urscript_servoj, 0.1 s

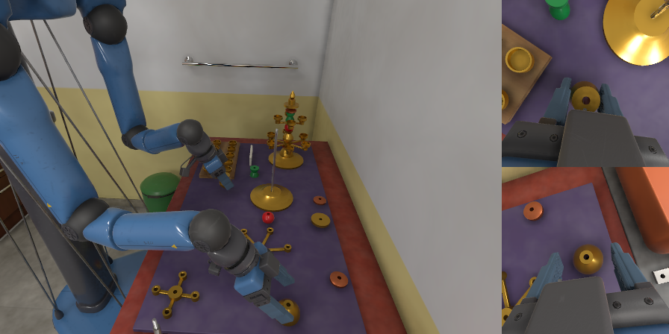R joints 16 10 100 7 -69 -10, 625 -345 69, 67 -7 -74, -10 -100 0, 72. L joints -34 -1 117 -24 -100 51, 449 73 56, 43 19 -88, 41 -91 0, 41. Torso joints 645. Base. Camera 562 -681 596, -4 84 -54, 100 6 2
servoj([0.2807, 0.1827, 1.7412, 0.1286, -1.2013, -0.1825]) # right
rq_move(60) # right
servoj([-0.5951, -0.0191, 2.0490, -0.4146, -1.7443, 0.8911]) # left
rq_move(142) # left
set_torso([0.645])
set_base([0.000, 0.000, 0.0000])

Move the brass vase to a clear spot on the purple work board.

servoj([0.2798, 0.1875, 1.6566, 0.1388, -1.1223, -0.2022]) # right
servoj([-0.5944, -0.0352, 2.0219, -0.4119, -1.7027, 0.9081]) # left
rq_move(169) # left
set_base([0.000, 0.000, 0.0001])
